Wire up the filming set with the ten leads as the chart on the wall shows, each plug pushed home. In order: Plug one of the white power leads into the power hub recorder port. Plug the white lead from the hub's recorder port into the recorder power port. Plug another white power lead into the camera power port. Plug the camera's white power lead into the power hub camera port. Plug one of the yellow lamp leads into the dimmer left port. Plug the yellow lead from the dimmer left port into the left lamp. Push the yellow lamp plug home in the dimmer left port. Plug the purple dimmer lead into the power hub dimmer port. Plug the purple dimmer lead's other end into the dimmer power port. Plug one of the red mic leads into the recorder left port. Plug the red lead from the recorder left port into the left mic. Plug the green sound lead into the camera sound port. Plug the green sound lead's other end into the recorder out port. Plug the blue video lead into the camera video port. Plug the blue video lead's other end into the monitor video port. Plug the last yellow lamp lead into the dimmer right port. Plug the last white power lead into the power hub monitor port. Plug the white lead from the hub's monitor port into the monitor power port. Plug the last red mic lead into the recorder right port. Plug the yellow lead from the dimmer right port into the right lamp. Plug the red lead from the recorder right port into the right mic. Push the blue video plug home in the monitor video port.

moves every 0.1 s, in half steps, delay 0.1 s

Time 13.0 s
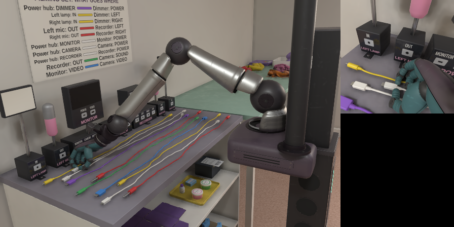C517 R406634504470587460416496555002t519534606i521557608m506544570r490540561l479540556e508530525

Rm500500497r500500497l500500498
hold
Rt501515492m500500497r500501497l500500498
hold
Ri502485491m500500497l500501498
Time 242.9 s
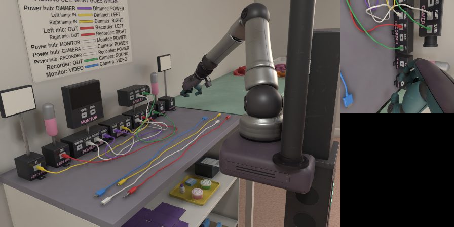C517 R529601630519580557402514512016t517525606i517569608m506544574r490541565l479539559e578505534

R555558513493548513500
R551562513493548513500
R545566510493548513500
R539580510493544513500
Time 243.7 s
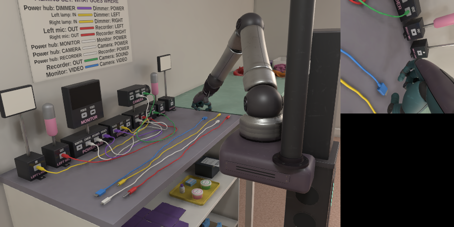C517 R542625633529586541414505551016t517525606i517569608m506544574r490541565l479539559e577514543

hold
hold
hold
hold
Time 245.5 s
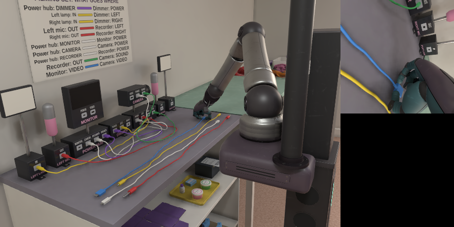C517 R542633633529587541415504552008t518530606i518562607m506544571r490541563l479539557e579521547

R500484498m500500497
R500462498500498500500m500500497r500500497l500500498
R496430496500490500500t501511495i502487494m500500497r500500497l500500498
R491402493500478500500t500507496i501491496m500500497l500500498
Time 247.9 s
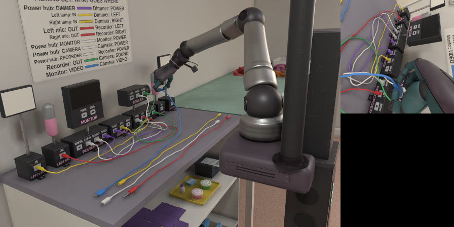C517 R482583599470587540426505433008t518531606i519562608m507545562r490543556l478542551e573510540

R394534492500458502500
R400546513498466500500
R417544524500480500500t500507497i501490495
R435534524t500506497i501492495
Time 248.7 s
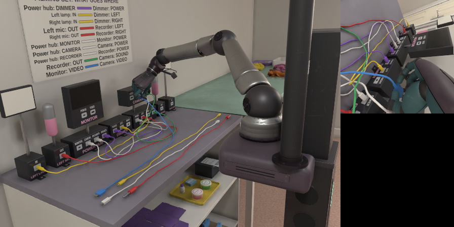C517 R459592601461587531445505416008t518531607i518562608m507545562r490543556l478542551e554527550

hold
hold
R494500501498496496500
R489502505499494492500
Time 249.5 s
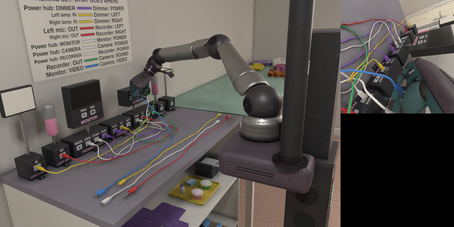C517 R456593603463588529448506415008t518531607i518562608m507545562r490543556l478542551e548531551

hold
hold
R498498500
Rt499507497i502490495
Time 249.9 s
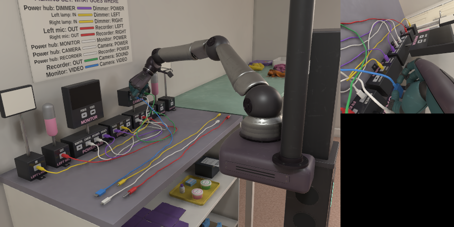C517 R456593603463588529448506415008t519531607i518562608m507545562r490543556l478542551e547532551

Rt499508496i502489494
Rt499510495i502488493
Rt500511495i503487493
Rt501519490i504480488m500500501r500500501l501499500
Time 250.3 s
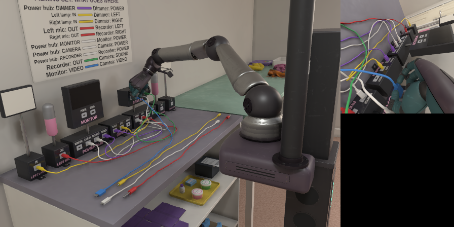C517 R456593603463588529448507415008t519530607i518562608m507545562r490543556l478542551e547532551

R498498500t502525485i506476483
R496498500t502525484i505475482
R492498503t502527483i505474481
R489498507r500500499
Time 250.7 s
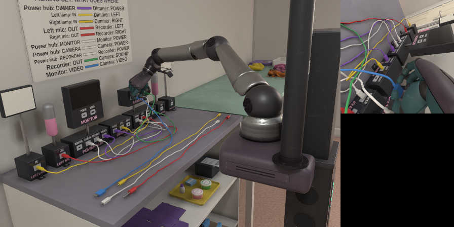C517 R455593603463588529448506415008t519530607i518562608m507545563r490543556l478541551e547532551

R487498509
R485498509
R483498508
R481498510
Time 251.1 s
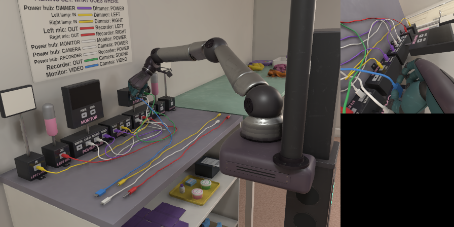C517 R454592604464589529448506415008t521531607i519562608m507545563r490543556l478541551e545534551

R481500510
R485500509
hold
R487500507
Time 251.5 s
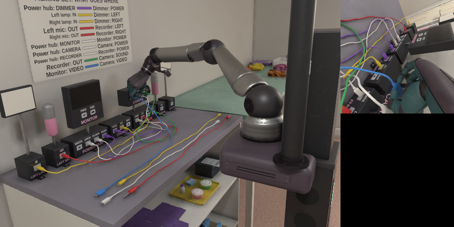C517 R453592604464589529448507415008t522531607i519562608m507545563r490543556l478541551e543536551

hold
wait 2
R487500507505500509500
R485500509511500515500
R485500509511500515500
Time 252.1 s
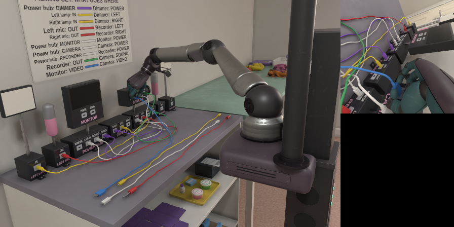C517 R453592605461587530448507415007t523531607i519562608m507545563r490543556l478541551e544535552

R485500507507502511500
hold
hold
hold
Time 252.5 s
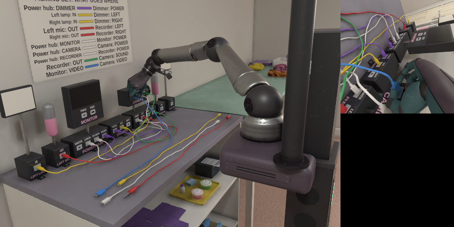C517 R453592605458585533448507415008t523531607i519562608m507545563r490543556l478541551e547533552

hold
R494500501
R500498498t499521489i504479488
R502498498t499508497i501492497
Rt500499500i500501500
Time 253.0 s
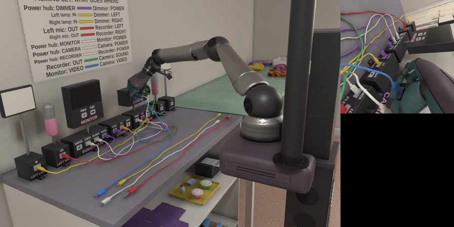C517 R453592605458584533448507415008t523531607i518562608m507545563r490543556l478541551e548532552

R500498498t500496501i500503500
R500498498t500495501i500506500
Rt497495501i499506500m500499505r500498504l500500503
Rt496498499i499504500m500498507l500499503
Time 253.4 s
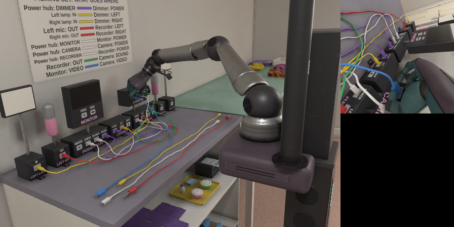C517 R452592605457584533448507415015t522526608i518567608m507544564r490542557l478541551e548532552

Rt496500499i499501500m500498507r500498509l501498506
Rt497501499m500500506l500499503
R502494496r500500507l500500503
R507490495m500501503r500500506l500500502
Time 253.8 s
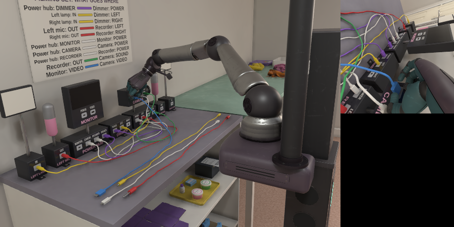C517 R453592605457584533447507415015t518526607i517568608m507543573r490540566l478540557e549532552

R518480484r500500505
R531470469r500499500
R552458443498502500500r500500498l501500501
R566454416494506499500t500499500
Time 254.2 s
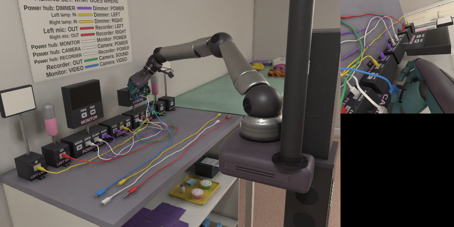C517 R456588601458584533447507415015t517526607i517568608m507544574r490540568l478540558e554526550

R569464392486516499500r500500498
R564480378476528496500
R551502368469536493500r500500499
R535518363465540493500e542428436
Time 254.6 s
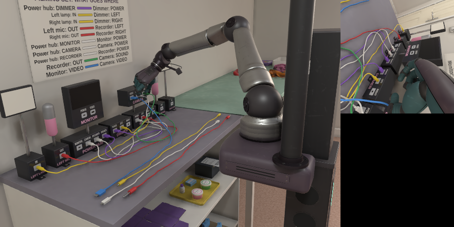C517 R466584584462588530438500422016t517525607i517568608m507544574r490540567l479540559e567511541

R519528359465540493500
R506530358465540493500
R492528357465542493500
R481526358465542493500
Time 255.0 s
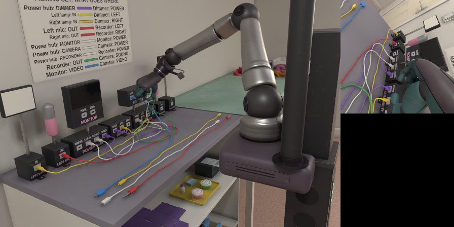C517 R468589562471594520422489438016t517525607i517568608m507544574r490540567l479540559e570502532

R473524359466542495500
R467522360466540495500
R465520360466540495500
R463520360465540493500
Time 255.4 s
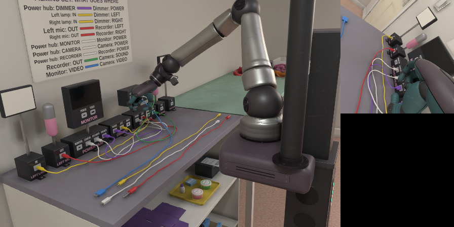C517 R463593540477597508410482460016t517525607i517568608m507544574r490540567l479540559e567498526

R463520362465542493500
R461520362465542493500
R461520362466542495500
R463520360466542495500
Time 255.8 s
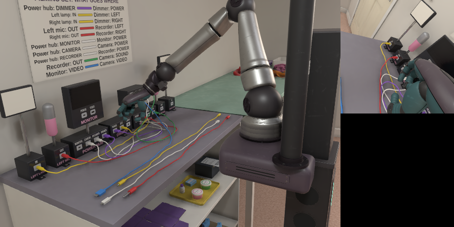C517 R456596518481598494403480485016t517525607i517568608m507544574r490540567l479540559e561496522

R463520362466542495500
R463520362467540493500
R463520362467540493500e433524510
R463522360467540493500
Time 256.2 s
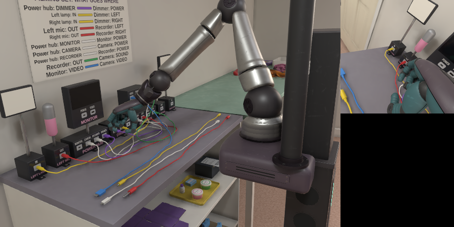C517 R450599496481596480402483510016t517525607i517568608m507544574r490540567l479540559e552497521

R465528362467542493500
R467538366465542493500
R468558376464542495500
R470578391466540495500
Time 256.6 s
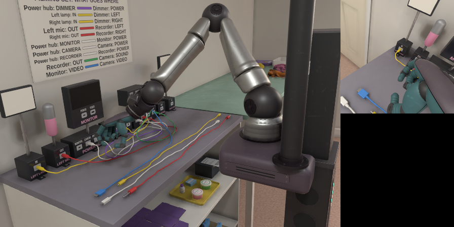C517 R443605475479592467406491534016t517525607i517568608m507544574r490540567l479540559e537507527

R478602418470536495500e375638542
R486616440476530496500e390644536
R493610467
R500592482492510499500
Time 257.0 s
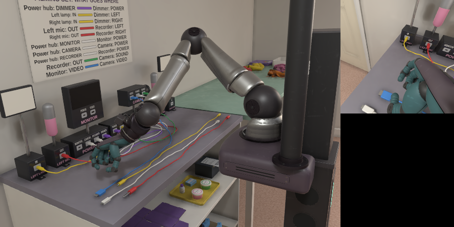C517 R440621463475587458414499550016t517525607i517568608m507544574r490540567l479540559e519528533

R503558492
hold
R502510500
R502502502
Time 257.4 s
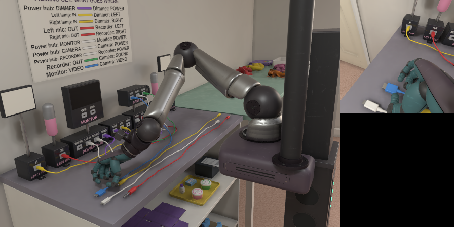C517 R440628462474587457414500552016t517525607i517568608m507544574r490540567l479540559e515535534

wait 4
R502498502
hold
R502498504
hold
hold
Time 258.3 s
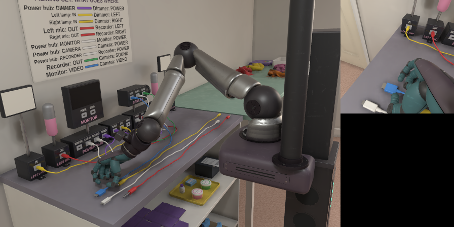C517 R440629463474587457414500552016t517525607i517568608m507544574r490540567l479540559e516535535

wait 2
R502510498
R500520498500502500500
R500530498
R500528498t500505500i501495500
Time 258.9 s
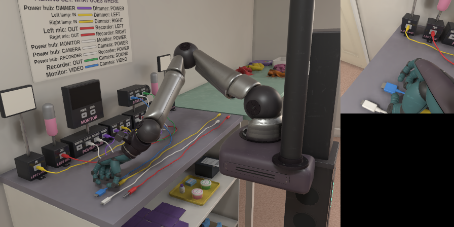C517 R439631463474587457415500552016t517525607i517568608m507544574r490540567l479540559e514537535

R500522500
R502516500i501495500
R502510500t500502500i500495500
Rt500497500i500499500
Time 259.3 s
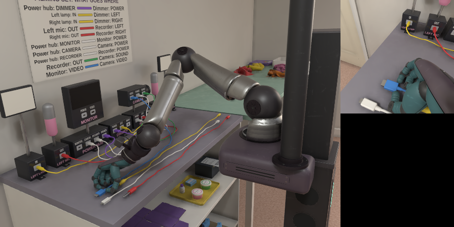C517 R439634463474587458415500553009t518529607i518563608m507544574r490540567l479540559e513540535

Rt500502498i501496497m500500499r500500498
Rt500508496i501491495m500500497r500500497l500500498
Rt501513495i502488494r500500497
Rm500500497r500500497l500500497
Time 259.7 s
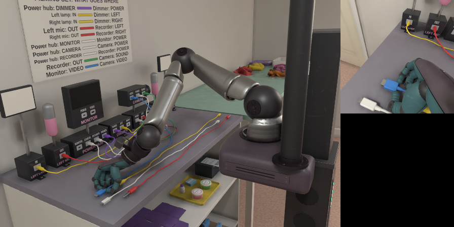C517 R439634463474587458415500553008t518530606i518562607m507544572r490540564l479540558e513540535

R502498500t501513494i503486494m500500497r500500497
R502482500t500513494m500500497r500500497l501501498
R502460500500502500500i502486493m500500497r500500497l501501498e512470497
R502426500500512502500t500511494i500488493m500500497r500500497l500501498e519444488
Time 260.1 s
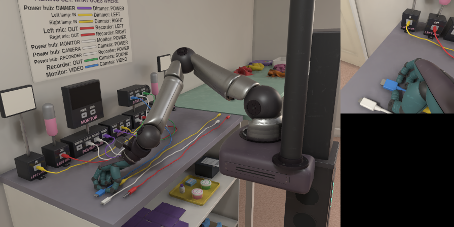C517 R439634463474587458415500553007t518531606i520561608m507544569r490540561l479540555e514539535

R504402504500524502500t500506497i499492496m500500497l500500498e524426478
R503388512500536502500t500505497i500493496m500500497r500501497l500500498e527414468
R504388522500544500500m500500497l500501498e529414465
R505394535500550500500t500506497i502492496m500501498e533420467
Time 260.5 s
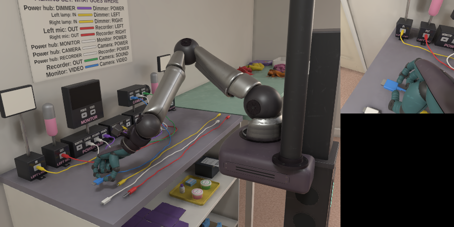C517 R439619464468586461422499563007t518530607i518562608m507544565r490540558l479541552e518527531

R505400551500552500500t500508496i502490495r500501499l500501499e539428472
R506410567500552500500t500509495i502489494m500501499r500502499e542438480
R504422581500552500500t500511494i502488493e544446486
R503436593502552500500t501512494i503486493e539458492
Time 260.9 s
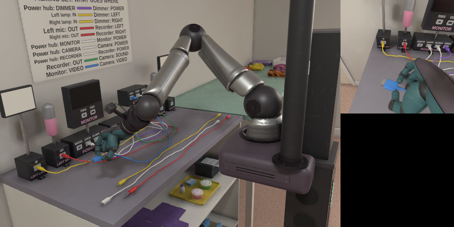C517 R439604472458586471442499582008t518531607i518562608m507545563r490542556l478542551e524516527

R503448599502552500500t501513493i503486492r499501500e535468495
R502456605502554500500t500511494i502487493e530476499
R502460607500554502500t500507496i500491495r499501499
R502462607500554502500t500505497i501493496
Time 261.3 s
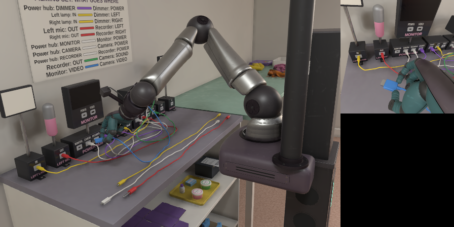C517 R439596488452586484467499595008t518530607i518562608m507545563r490543556l478542551e529512527

R502464607500552500500
R502464609502552500500
R502464609502552500500t499505497
R502466609502552500500
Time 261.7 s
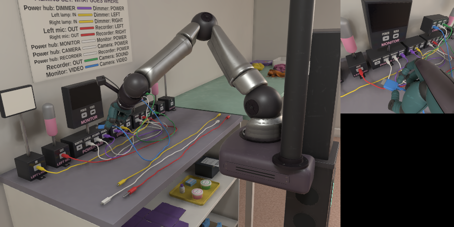C517 R439591505449586498495499600008t518530607i518562608m507545563r489543555l478542551e532509526

R498468608500552500500e497504506
R494474610500554500500e487514507
R488480609500554502500e477522508
R478494606502554502500e461534506
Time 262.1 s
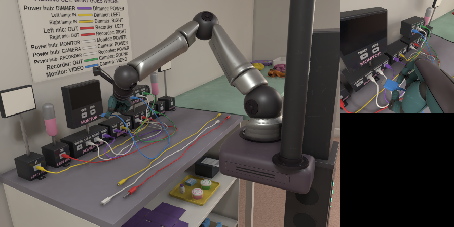C517 R438586523451586513523499597008t518531607i518562608m507545563r489543555l478542551e531511527

R466508601502552502500
R451528592502544500500
R440542579500536500500i501492496
R440542563500524500500i501493497
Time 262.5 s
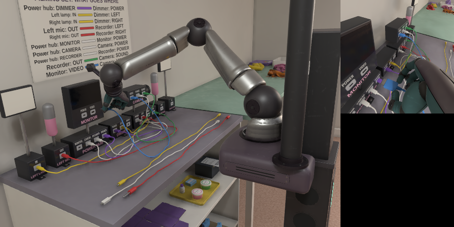C517 R433588539455586525548499588008t518531607i518562608m507545563r489543555l478542551e522519528

R449532547t500506497i501492496
R467518529t500508496i502490495
R484508517t500509495i502489494
Rt499505497i501493496
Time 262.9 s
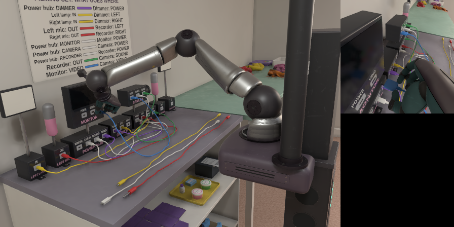C517 R425593546458586529555499584008t518531607i518562608m507545563r489543555l478542551e515525527

hold
Ri501493497
R502498500
R500498500502498500500
